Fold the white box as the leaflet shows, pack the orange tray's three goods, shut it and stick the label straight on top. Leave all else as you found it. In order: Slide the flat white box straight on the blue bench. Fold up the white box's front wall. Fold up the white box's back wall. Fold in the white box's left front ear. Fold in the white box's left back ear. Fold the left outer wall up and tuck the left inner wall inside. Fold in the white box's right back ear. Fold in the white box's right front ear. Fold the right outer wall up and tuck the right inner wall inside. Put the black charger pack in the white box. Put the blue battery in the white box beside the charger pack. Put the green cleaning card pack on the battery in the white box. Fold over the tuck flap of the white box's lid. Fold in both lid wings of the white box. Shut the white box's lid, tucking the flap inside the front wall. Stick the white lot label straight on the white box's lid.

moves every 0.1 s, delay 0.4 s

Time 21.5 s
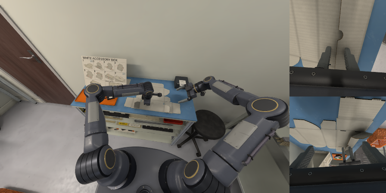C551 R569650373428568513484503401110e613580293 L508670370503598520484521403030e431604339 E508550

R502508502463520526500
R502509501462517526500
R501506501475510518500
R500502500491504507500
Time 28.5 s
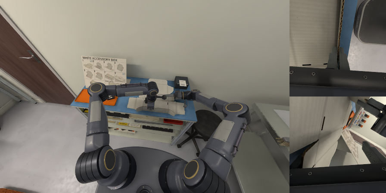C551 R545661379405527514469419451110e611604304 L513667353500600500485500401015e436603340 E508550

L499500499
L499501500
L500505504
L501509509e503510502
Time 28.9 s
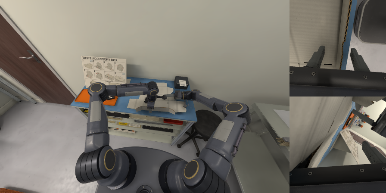C551 R545661379405527514469419451110e611604304 L514667353500600500484500401066e436603340 E508550

L501511514e504511502
L501511516e505509502
L501511511e505509502
L501512505
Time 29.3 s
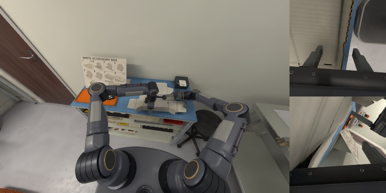C551 R545661379405528514469419451110e611604304 L514668353500600500484500401068e437603340 E508550

L500514501
L500515500
R499498499500500500500 L499514500
R499497500
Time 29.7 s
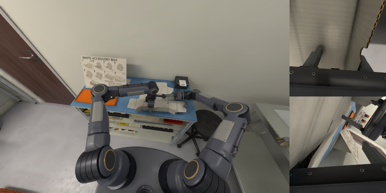C551 R545661379405528514469419451110e611603304 L514672359500600500484500401068e438607341 E508550

hold
hold
hold
R501497496507498499460
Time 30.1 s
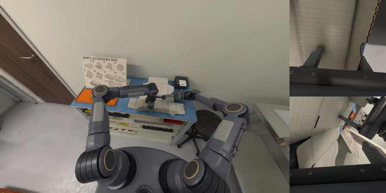C551 R545661379405527514469418451110e611604305 L515675360501600501485502401067e439608342 E508550

R501497492513497498460
R502501490522494496460
R503505488529492495460
R503507489532491495460
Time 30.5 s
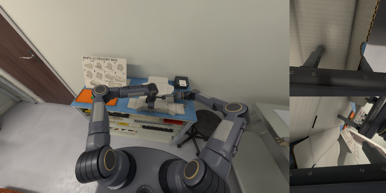C551 R545661379405527514469418451110e611604305 L515676360501600502485502401067e439608342 E508550

R502507490532490495460
R501507493530490496460
R501506496528491496465
R500504498524493497500
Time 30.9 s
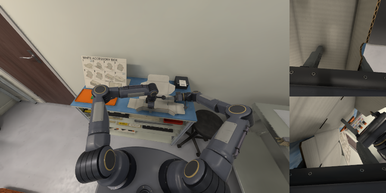C551 R546663375405528515471441425069e615606301 L515675360501600502484502401067e438608342 E508550

R500502500520493497500e503513497
R500502503515495498500
R500502506510496499500
R500501504505498499500
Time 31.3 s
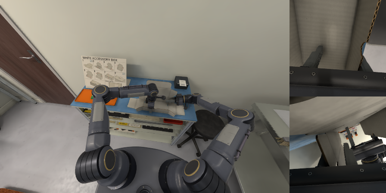C551 R547666374405528515478475406019e617610299 L515676360501600502484502401067e438608342 E508550

hold
hold
R499500499500500500494
hold
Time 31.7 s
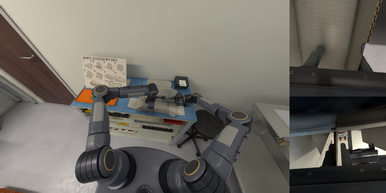C551 R548667376405527515484498401013e617614300 L515676360501600502484502401067e439608342 E508550

hold
hold
R499501499500500500497
hold
hold
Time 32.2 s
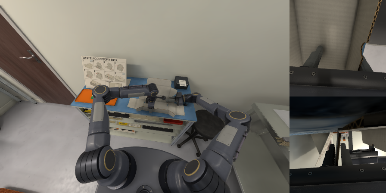C551 R548667377405527515485500401005e617614300 L515676360501600502484502401067e439608342 E508550

hold
R500503500 L498501500498501500460
R500504499501501499500 L497492499498501500460
L496477492498501500460e495490498
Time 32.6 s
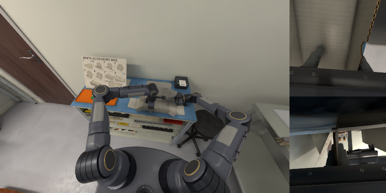C551 R548667376405527515485499401003e617614300 L515676360501600502484502401067e439609342 E508550

R500504499501501499500 L496463483499501500460e495483497
L496456480500500500460e495478496
L494459481500496500471
L485476480498479498500
L476492478497462495500e466492488
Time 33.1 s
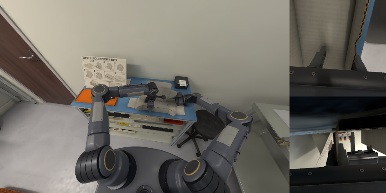C551 R548666376405527516483499401002e618614299 L514672359501600500483500401043e438606341 E508550

L476500481496459494500e465499488
L482502487496465495500e472499489
L486502491497468495500e476497489
L485504491497467495500e476499488
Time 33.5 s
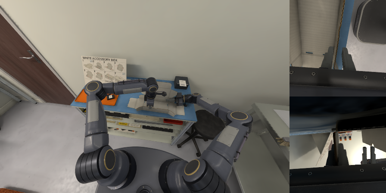C551 R547667376405527516483500401002e617614299 L511657351502600500494500400012e433598339 E508550

L484514490495459494500e472505487
L483526492493450492500e470510485
L481534498494451493500e473514486
L479534507495458495500e476514487
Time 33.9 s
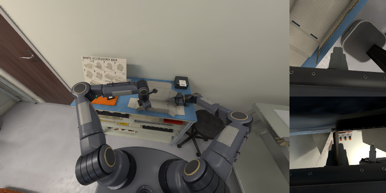C551 R548667376405527516483500401002e618614299 L503658345510599498546494411000e420596334 E508550

L477523521498474497500e482512489
L477511532500488499500e485509491
L487503537500497500500e498506500
L500500538499499500500e511509510
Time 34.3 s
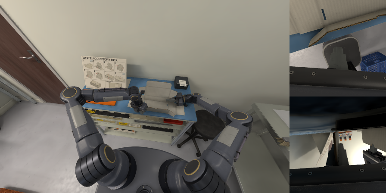C551 R548667376405527516483500401002e618614299 L496667343520598501589482458000e408599328 E508550

L515500533496500501500
L525500526493500502500
L533500511492500502500
L538500498492500501500e537508520
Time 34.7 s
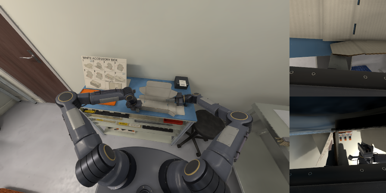C551 R548667376405527516483500401002e618614299 L488674355522597504596479481000e403603325 E508550

L531500488494500501500
L521499484496500500500
L511499485
L505500488
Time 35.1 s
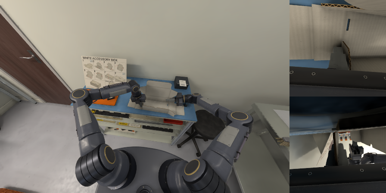C551 R548667376405527517482500402002e618614298 L497674365520598495596479484000e416607333 E508550

L501500493500500500500
L498499499
L490499512502500500500
L479498522504500499500e488501495
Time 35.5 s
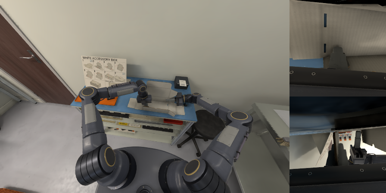C551 R548666376405528516483500401002e618614299 L507674359519597488597479485000e423607337 E508550

L463492512506500499500e471497486
L455485493506500499500
L470481470504500499500
L495482459e483483486
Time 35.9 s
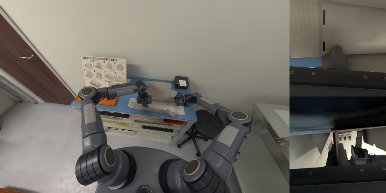C551 R548667376405528516483500401002e617614299 L506674360519598489597479485000e422607337 E508550

L514487468e501490499
L522492484e513496508
L520496499499500498500e515504510
L513498507499500496500
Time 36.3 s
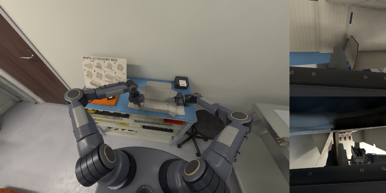C551 R548667376405527516483500401002e618614299 L491669359521598496596479483000e409602328 E508550

L496499505499498492500
L481500501499496487500
L470502507498492482500
L469503519498489477500e453539462
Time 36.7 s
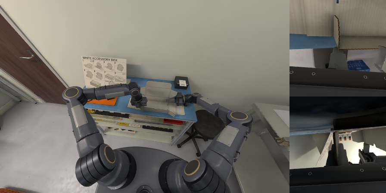C551 R548667376405528516483500401002e617614299 L498665351522598496596478483000e411600330 E508550

L472506543500483470500e460558461
L476508562502479466500e475571466
L485509570503478468500e494566480
L497508566504480474500e510556495
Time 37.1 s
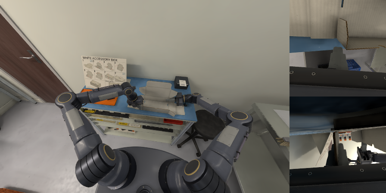C551 R548667376405528516483500401002e618614299 L491666354542591496590458492000e394610318 E508550

L512506553504485483500e519537509
L524504536503491491500e521519516
L530503512e516508514
L529502490501499499500
